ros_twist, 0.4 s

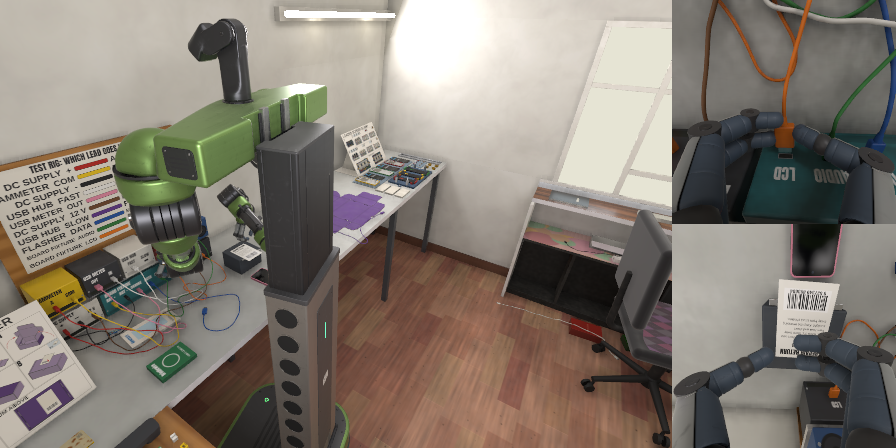R 317 -386 928, 0 0 -100, 11 99 0, 19, tips 0 -19 130, 12 18 130, -12 18 130. L 523 -161 837, 4 -9 -100, 36 93 -7, 11, tips 0 17 127, 12 -9 129, -12 -14 130. Base. Camera -447 716 1757, 28 -82 -50, -94 -33 2

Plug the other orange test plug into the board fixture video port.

right_twist: {linear: {x: 0.000, y: 0.000, z: 0.000}, angular: {x: 0.00, y: 0.00, z: 0.00}}
right_gripper: {position: 0.020}
right_thumb: {thumb_x: 0.000, thumb_y: 0.000, thumb_z: 0.000}
right_index: {index_x: 0.000, index_y: 0.000, index_z: 0.000}
right_middle: {middle_x: 0.000, middle_y: 0.000, middle_z: 0.000}
left_twist: {linear: {x: 0.017, y: -0.004, z: 0.001}, angular: {x: 0.00, y: 0.00, z: 0.00}}
left_gripper: {position: 0.000}
left_thumb: {thumb_x: 0.000, thumb_y: 0.000, thumb_z: 0.000}
left_index: {index_x: 0.000, index_y: 0.000, index_z: 0.000}
left_middle: {middle_x: 0.000, middle_y: 0.000, middle_z: 0.000}
cmd_vel: {linear: {x: 0.000, y: 0.000}, angular: {z: 0.000}}
